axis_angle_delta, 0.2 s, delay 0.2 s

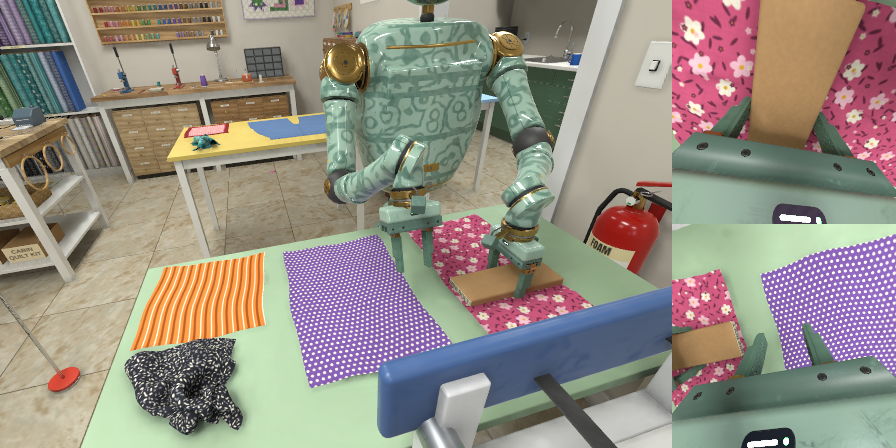R 513 -227 921, 34 -1 -94, -1 -100 0, 50. L 516 7 820, 0 0 -100, -100 0 0, 84. Base. Camera 995 -493 1338, -84 19 -51, 25 97 -5

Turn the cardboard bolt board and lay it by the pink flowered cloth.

right position: 0.0 0.0 0.0
left position: -0.1 0.0 0.0; gripper: 10.5
base: 0.0 0.0 0.0
